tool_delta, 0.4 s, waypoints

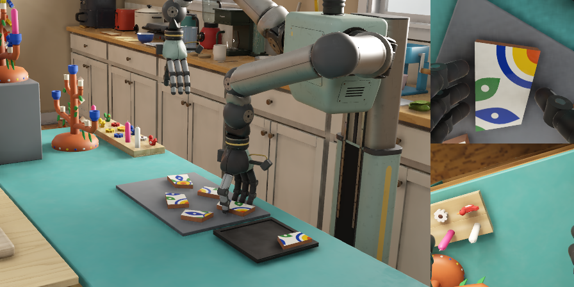R -123 355 1956, 0 100 0, 36 0 -93, 126, tips 0 -75 145, 23 74 147, 0 74 147, -23 74 147. L 67 569 1486, 0 100 0, -55 0 -84, 62, tips 0 41 145, 23 -39 147, 0 -39 147, -23 -39 147. Base. Camera 599, 1 27 96, 100 -3 0

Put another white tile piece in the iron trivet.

R500500500 L500500502500499500493t500495500i500505500m500505500r500506500 B500500500
